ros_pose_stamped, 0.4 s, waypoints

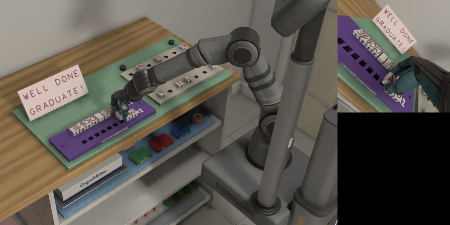R 477 269 66, 0 0 -100, 100 3 0, 24, tips 13 20 105, 17 57 106, 4 57 105. Base. Camera -519 987 1146, 55 -51 -66, -66 -75 3
pose: {position: {x: 0.4774, y: 0.2693, z: 0.0659}, orientation: {x: -0.697, y: -0.718, z: 0.000, w: 0.001}}
gripper: {position: 0.0242}
thumb: {thumb_x: 0.0135, thumb_y: 0.0203, thumb_z: 0.1046}
index: {index_x: 0.0174, index_y: 0.0568, index_z: 0.1057}
middle: {middle_x: 0.0035, middle_y: 0.0573, middle_z: 0.1048}
base: {forward: 0.0000, left: 0.0000, turn_left: 0.000}

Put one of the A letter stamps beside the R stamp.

pose: {position: {x: 0.4776, y: 0.2687, z: 0.0533}, orientation: {x: -0.696, y: -0.718, z: 0.000, w: 0.001}}
gripper: {position: 0.0092}
thumb: {thumb_x: 0.0146, thumb_y: 0.0282, thumb_z: 0.1032}
index: {index_x: 0.0170, index_y: 0.0506, index_z: 0.1044}
middle: {middle_x: 0.0034, middle_y: 0.0559, middle_z: 0.1044}
base: {forward: 0.0000, left: -0.0001, turn_left: 0.000}
